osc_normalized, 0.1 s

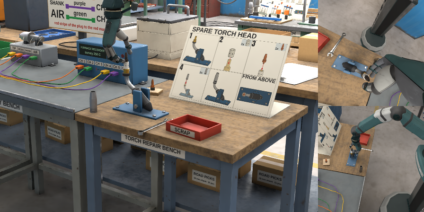R 607 -227 197, 52 -30 -80, -69 41 -60, 26, tips 15 26 124, 24 67 125, 7 67 125. Base. Camera -988 -1070 582, 87 39 -30, 41 -91 1

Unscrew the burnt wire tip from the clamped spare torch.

[0.003, 0.002, 0.000, 0.000, 0.000, -0.278, 0.48, 0.000, 0.000, 0.000, 0.000, 0.000, 0.000, 0.000, 0.000, 0.000, 0.000, 0.000, 0.000]
